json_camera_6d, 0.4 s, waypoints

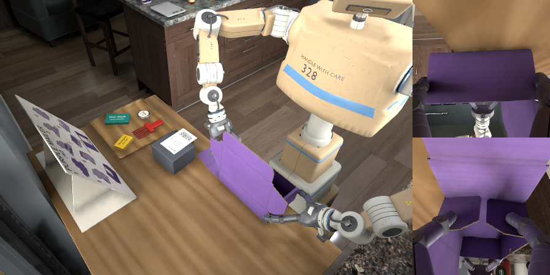R 86 73 1029, 30 91 27, 78 -40 48, 67, tips 0 -42 146, 0 42 147. L 241 209 905, -54 -6 84, -77 45 -46, 126, tips 0 77 144, 0 -76 145. Base. Camera 830, 1 -71 -71
{"right": {"position": [0.086, 0.073, 1.029], "rotation": [-0.545, -0.070, 0.835, 0.782, -0.400, 0.477], "gripper": 0.067, "thumb": [0.000, -0.042, 0.146], "index": [0.000, 0.042, 0.147]}, "left": {"position": [0.241, 0.209, 0.905], "rotation": [0.350, 0.893, 0.282, -0.768, 0.446, -0.460], "gripper": 0.126, "thumb": [0.000, 0.077, 0.144], "index": [0.000, -0.076, 0.145]}, "base": [0.000, 0.000, 0.000]}

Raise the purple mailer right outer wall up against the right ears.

{"right": {"position": [0.084, 0.072, 1.028], "rotation": [-0.545, -0.070, 0.835, 0.782, -0.400, 0.477], "gripper": 0.067, "thumb": [0.000, -0.042, 0.146], "index": [0.000, 0.041, 0.147]}, "left": {"position": [0.241, 0.208, 0.907], "rotation": [0.352, 0.892, 0.284, -0.768, 0.448, -0.458], "gripper": 0.122, "thumb": [0.000, 0.053, 0.151], "index": [0.000, -0.044, 0.153]}, "base": [0.000, 0.000, 0.000]}
